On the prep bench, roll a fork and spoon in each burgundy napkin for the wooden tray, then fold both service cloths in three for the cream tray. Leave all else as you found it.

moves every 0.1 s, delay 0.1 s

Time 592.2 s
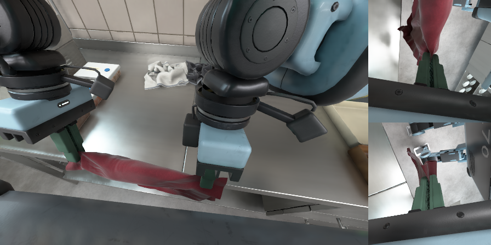C553 R511564266494593464485463408003e590528290 L450564277494593464484463408003e378519278 E506553

R499519497 L500520497
R500518499 L500518499
R500511500 L500511500
hold
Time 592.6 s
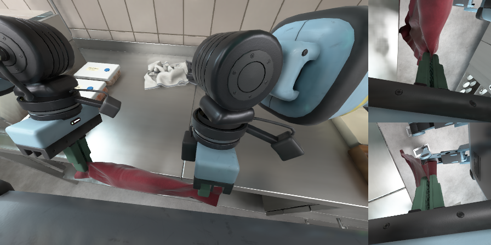C553 R511573264495593463485463408003e590532291 L449573275494593463485462409003e377523279 E506553

R500500500
hold
hold
hold
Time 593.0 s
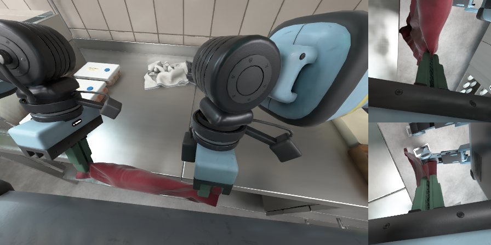C553 R511573265495593463485463408003e590533291 L449573275494593463484462409003e377524279 E506553

hold
hold
R500504500 L500503500
R500508501 L500507501
